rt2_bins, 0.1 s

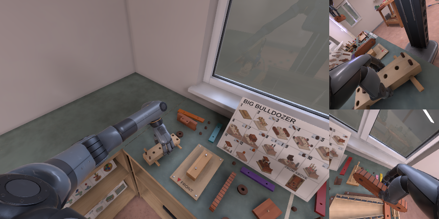R 322 -555 344, 0 -1 -100, 76 -65 1, 13, tips 16 32 123, 25 61 124, 6 61 125, -14 61 121. L 543 236 37, -1 0 -100, 45 90 0, 52, tips 17 -12 123, 27 -81 125, 6 -81 125, -16 -81 121. Base. Head 24 42. Camera 128 34 727, 68 30 -67, 41 -91 0

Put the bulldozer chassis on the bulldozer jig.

0 128 128 128 128 128 128 255 128 128 128 128 128 128 128 128 128 128 128 128 127 127 140 128 128 128 156 128 128 128 128 128 128 128 128 128 128 128 128 128 128 128 128 128
